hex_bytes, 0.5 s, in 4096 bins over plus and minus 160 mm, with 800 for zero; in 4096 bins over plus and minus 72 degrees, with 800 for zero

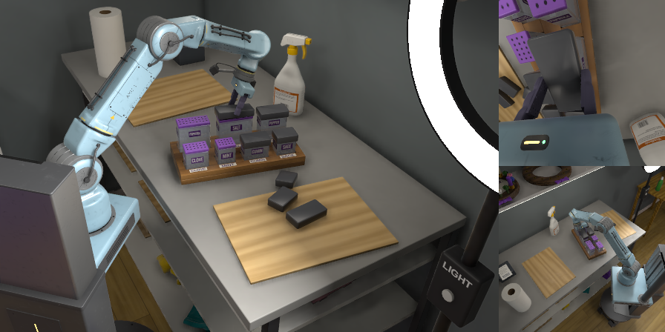R -30 780 1401, -34 92 -19, -31 8 95, 53. Base. Camera 936, 2 59 81, 100 -3 0

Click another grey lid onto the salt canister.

7E87FD85A7767BC7DB62F800800800
